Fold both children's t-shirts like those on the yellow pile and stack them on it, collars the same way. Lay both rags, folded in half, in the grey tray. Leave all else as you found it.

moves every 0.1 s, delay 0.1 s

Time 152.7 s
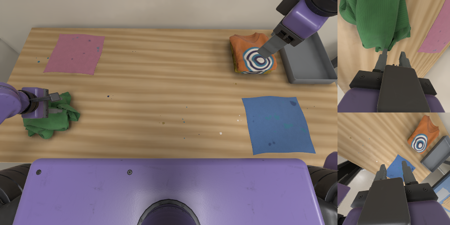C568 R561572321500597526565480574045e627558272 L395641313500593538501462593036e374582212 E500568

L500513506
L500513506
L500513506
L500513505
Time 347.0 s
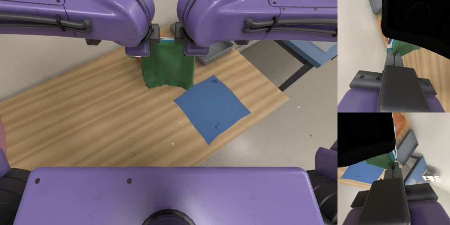C567 R516583338500581559500441581007e599539293 L485584338501581558499558419006e405524283 E500566

L500498496501499500500 B532501540
L501498497 B517501521
R502498495
L503497496
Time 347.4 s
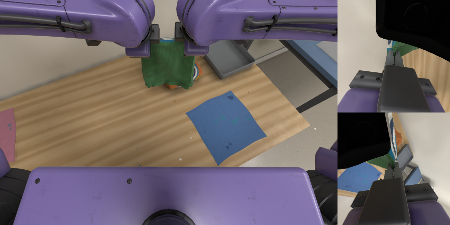C567 R516583338500581559500441581007e600539293 L485584338500581558500558419006e406524283 E500566

hold
hold
R500501503
L499501502
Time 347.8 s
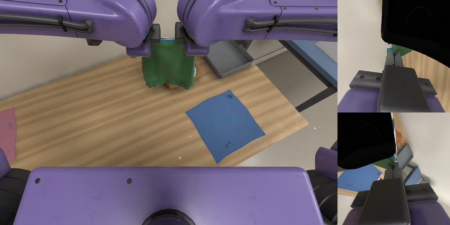C566 R516582338500581559500441581007e599539294 L485584339500581559500559419006e406524284 E500566

hold
hold
hold
hold
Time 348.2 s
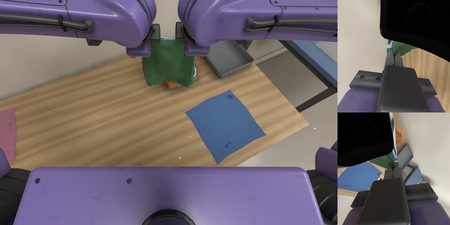C566 R516582338500581559500441581007e599539294 L485584339500581559500559419006e406524285 E500566

hold
hold
hold
hold
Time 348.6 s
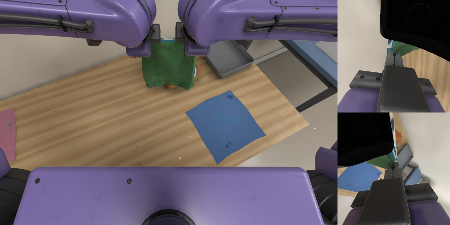C566 R516582338500581559500441581007e600539294 L485584339500581559500559419006e406524284 E500566

hold
hold
hold
hold
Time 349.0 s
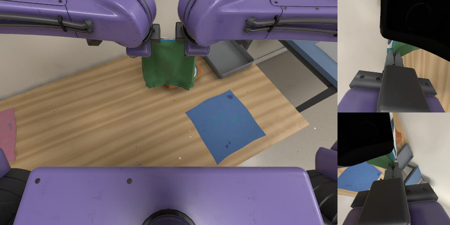C566 R516582338500581559500441581007e600539294 L485584339500581559500559419006e406524284 E500566

R502500516502497500500 L502500512502497500500
R504501532504494500500 L505501525504494500500
R506502546506492501500e509524505 L506502536506492501500
R508502551507491501500e509526505 L507503540507491501500
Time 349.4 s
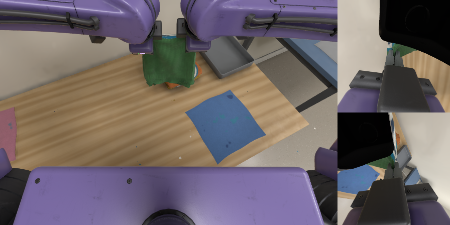C566 R517582344498579561497439579007e601541295 L486584343498580561503561420006e408524286 E500566

R507502552507491501500e507527506 L507502539508491501500
R505501550508491501500e504525506 L505502537508491500500
R502502548508491501500e502523506 L504501536508491500500
R501502547508491501500e502521505 L502502536508491500500
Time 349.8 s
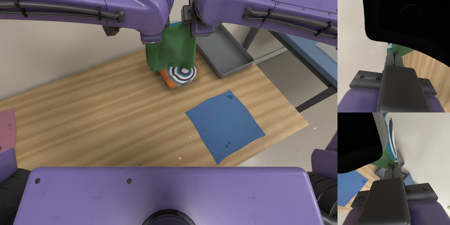C566 R519583362490574566490433573007e603551297 L488585357490574567511567427006e418524291 E500566

R501503548508490501500e500519505 L502503536508491501500
R500503548508490502500e497517506 L502503536508491502500
R499503547508490502500e497518506 L502504536507491502500
R498503546508490502500e494516507 L501504535507490502500
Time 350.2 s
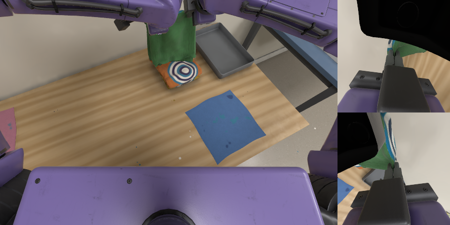C566 R519585377482569570483427567007e602556299 L489586369482568571516573434006e426525295 E500566

R497504545508490502500e492517508 L500504535507490502500
R496505544508491502500e491517508 L500505533507491502500
R495505541508491503500 L499505531507491502500
R494504538508491503500 L497505529507491502500
